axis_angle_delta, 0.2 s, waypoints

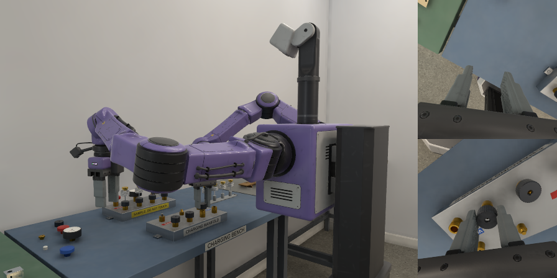R 434 49 83, 0 0 -100, 35 94 0, 31. L 421 456 182, 0 -1 -100, 38 -92 1, 45. Base. Camera -340 908 405, 65 -75 -6, -76 -65 0

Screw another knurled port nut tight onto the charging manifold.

right position: 0.1 0.0 -1.3; rotation: 0.04 0.05 -1.00 0.4; gripper: 0.1
left position: 0.0 0.0 0.0
